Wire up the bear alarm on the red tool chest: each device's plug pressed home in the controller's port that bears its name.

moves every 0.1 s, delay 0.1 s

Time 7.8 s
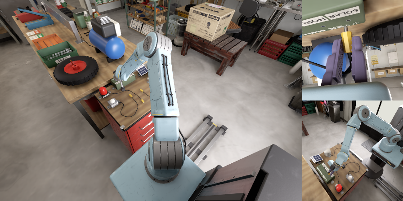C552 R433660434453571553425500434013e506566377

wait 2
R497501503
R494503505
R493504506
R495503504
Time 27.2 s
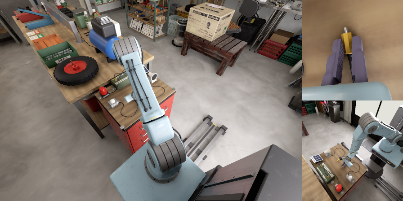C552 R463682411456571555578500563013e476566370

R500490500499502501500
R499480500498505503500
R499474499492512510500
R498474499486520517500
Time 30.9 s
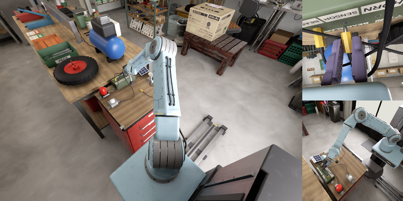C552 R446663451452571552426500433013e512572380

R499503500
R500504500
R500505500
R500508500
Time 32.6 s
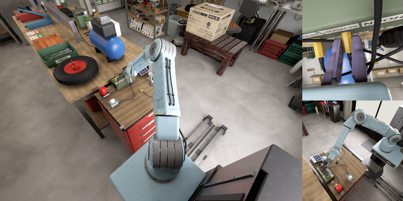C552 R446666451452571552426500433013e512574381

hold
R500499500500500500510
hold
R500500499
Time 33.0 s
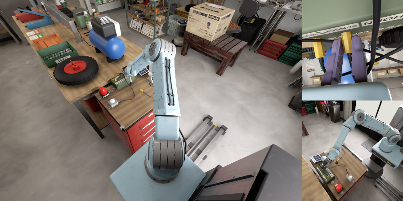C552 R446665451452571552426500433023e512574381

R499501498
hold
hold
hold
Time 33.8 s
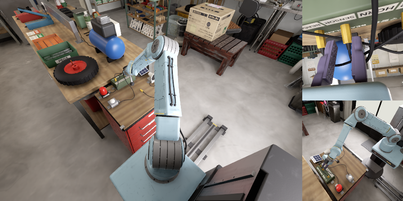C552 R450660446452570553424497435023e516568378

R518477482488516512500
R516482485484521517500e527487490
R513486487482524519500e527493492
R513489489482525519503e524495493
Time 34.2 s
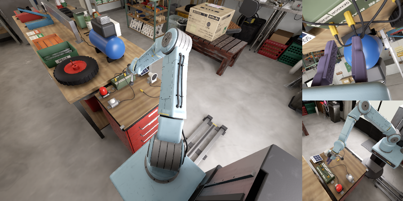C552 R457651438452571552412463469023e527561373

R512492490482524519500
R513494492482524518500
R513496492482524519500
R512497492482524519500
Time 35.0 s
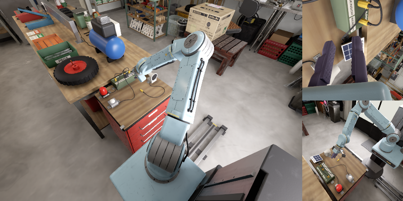C552 R469649431450571550456430556026e547564369

R514504495482524518500
R515506495482524518500
R514506494482524518500
R515508494482525518500
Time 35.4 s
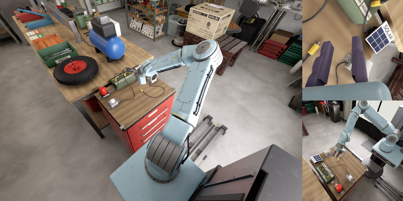C552 R475651429450571549500443582029e560573368

R515509495482524517500
R515512494482524518500e527529495
R515514493482525518500e529535494
R516517494482525518500e525536494
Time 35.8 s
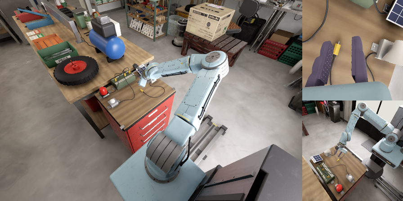C552 R481656427449571549539468586029e571585365

R515521493482523517500e523537493
R515525492483521515500e523541492
R513525493489514510500e517536493
R509524494495507505500
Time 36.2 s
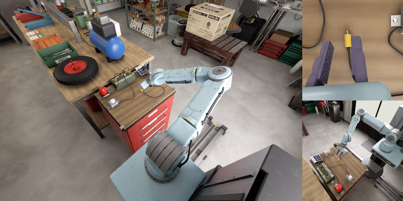C552 R487667423449571548568499573029e580601362

R506520495
R504514496
R502507498
R501502500
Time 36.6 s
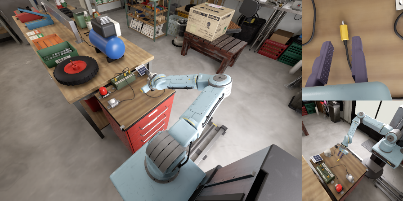C552 R489672422449571548569500573029e582608361

hold
hold
R494507502500502500497
R489514503500503500495
R487518504500503500500
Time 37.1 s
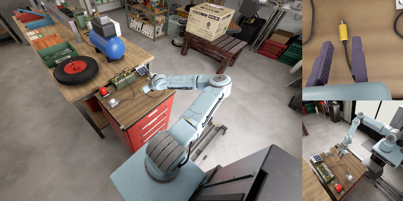C552 R487674423449571549570500572024e581612363

R489518504500503500500e493527506
R492517503
R495513502500500500496
R497507500
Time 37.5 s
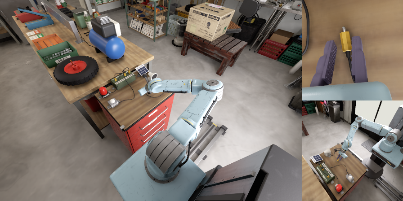C552 R483682424451571551572501569020e578621365

R498503499
hold
hold
hold
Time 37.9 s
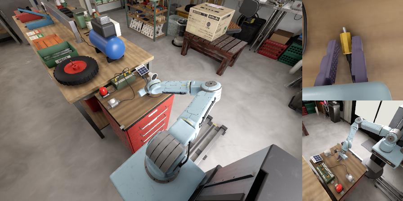C552 R482682424451571551572500570020e578622365

R500500499500500500479
hold
R500500500
hold
hold
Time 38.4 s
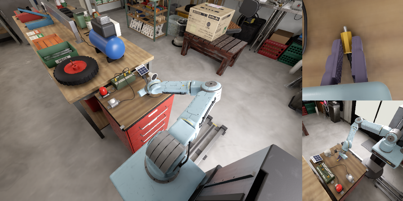C552 R482682424451571551572500570013e578622365

hold
hold
hold
R500490500501499499500
R499479501503496497500
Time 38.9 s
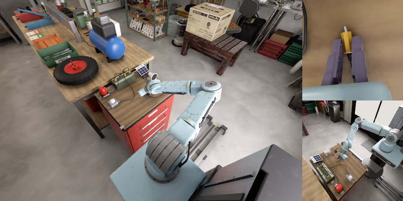C552 R482679424451571551571499570013e578620365

R499472503509488491500e496463504
R498471504515479485500e491453505
R498473505517476482500e487450505
R496476505517475481500e485452504
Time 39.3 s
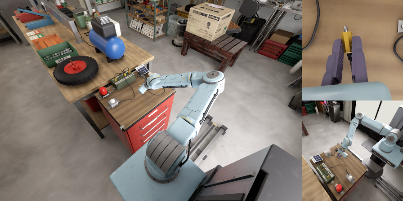C552 R482669425451571551548473583013e574601367

R495479505517475481500e483455503
R494480505518474481500e480456502
R492481505518474482500e477459502
R490483505518475482500
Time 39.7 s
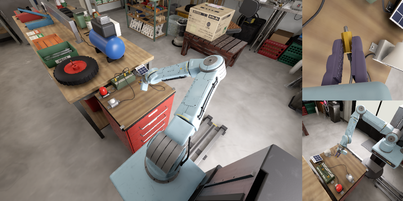C552 R479660427451571551503443582013e566583368

R489485504518476481500
R487486504518475481500
R485488504517475481500
R484491503517475481500
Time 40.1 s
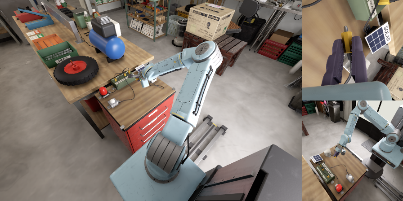C552 R473654430452571552452429552013e554569369

R482492502518475481500
R482494503517476482500
R481496503517475482500
R481497502517475481500
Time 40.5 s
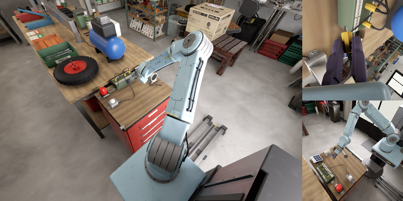C552 R466652431452571552424437515013e541562370

R481498502518475481500
R480500503518475481500
R480502504518476481500
R479504504517475481500
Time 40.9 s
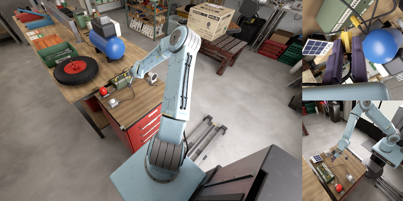C552 R456652432452571552412468464013e528558371

R479507506517475482500
R478510508517476482500
R476514512513483487500
R474516516507490492500
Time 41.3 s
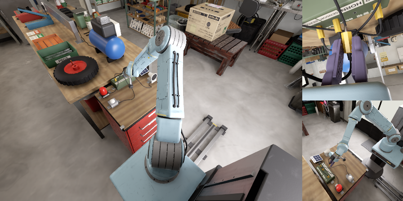C551 R446657437452571552424497435013e515560374

R478515517503496496500
R483511514501499499500
R489508511
R492506508
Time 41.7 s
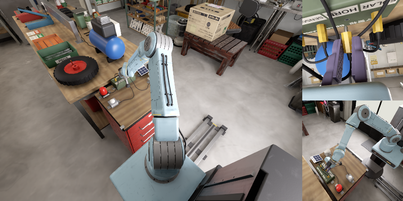C552 R440661442452571552426500433013e506567377

R496503504
hold
hold
hold
R498501501
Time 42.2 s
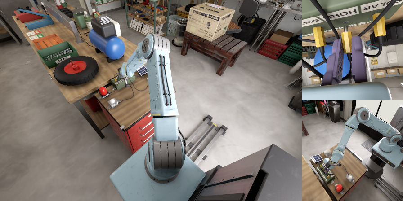C552 R439662443452571552426500433013e504568378

R497502502
R497504501
R499504500
R500505500
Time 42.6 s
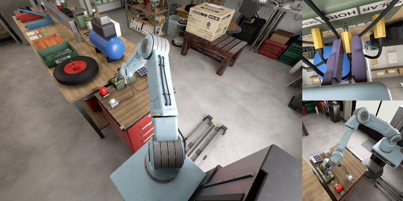C552 R438663444452571552426500433013e504569378

R500506500
R500508500e504508504
R500509500
R500511500
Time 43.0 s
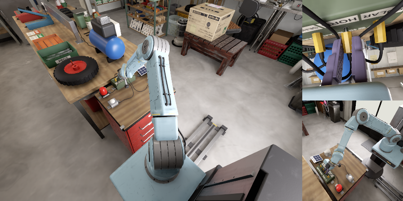C551 R438665444452570553426500433013e505571380

R499513500
R499513500
R499510500
R500510500
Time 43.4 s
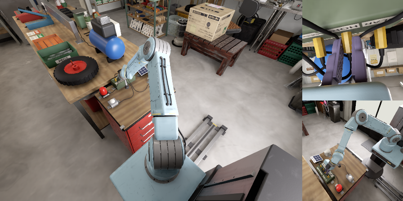C551 R438666444452570553426501433013e505572380

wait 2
R500506500
R500502500
R500500500
R500498500
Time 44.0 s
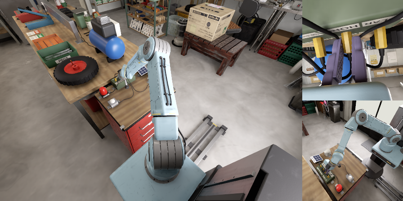C552 R438666444452570553426500433013e505571380

hold
hold
R500498500501500500510
R500499500
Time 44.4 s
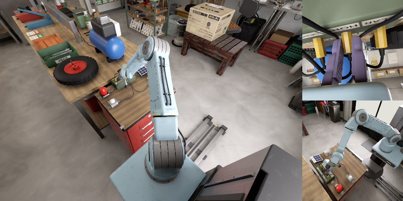C552 R438666444452571552426500433013e505571379

R500499499500500500500
R499500498
R501497495
R504493492
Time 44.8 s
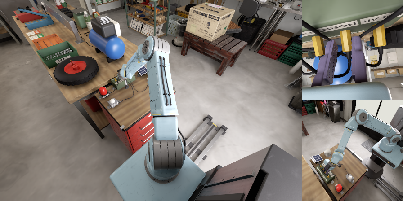C552 R438665443452571552426500433023e505570379

R510486489
R514478485500500500507
R519471480
R522467476500499500524
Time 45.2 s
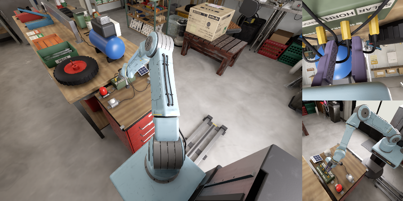C552 R444656436453571553426500433030e510560374

R524465474
R524466475500500500535
R520470478
R516475482
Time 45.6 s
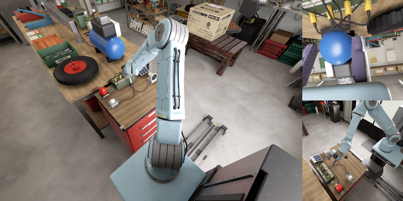C552 R453643427453570553426501433069e520546363

R511484488
R506491493
R503496497
hold
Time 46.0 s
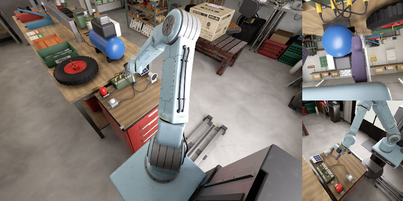C552 R457637422453571553426500433071e523541358

hold
hold
hold
hold
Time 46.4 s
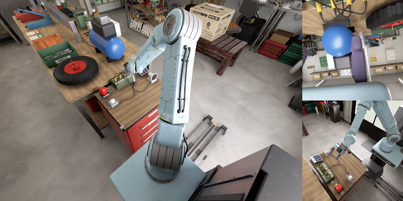C552 R457637422452571553426500433071e523541358

hold
hold
hold
hold
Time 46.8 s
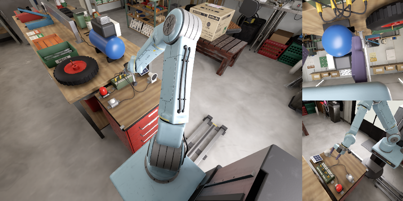C552 R457637422452571553426500433071e523541358

done
